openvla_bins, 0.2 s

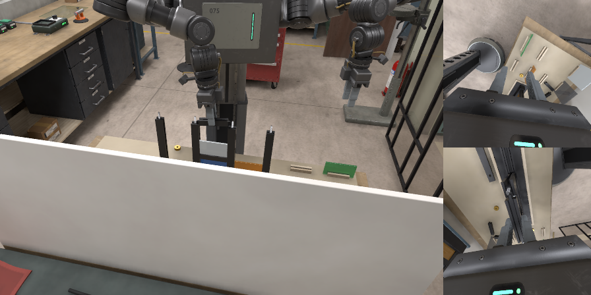R -30 -91 1061, 10 80 59, 21 -60 77, 19. L 424 -161 1088, -1 79 62, 4 62 -79, 40. Base. Camera 1722, 1 -79 -62

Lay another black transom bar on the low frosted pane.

126 130 130 128 128 128 1 128 128 128 128 128 128 93 128 128 128
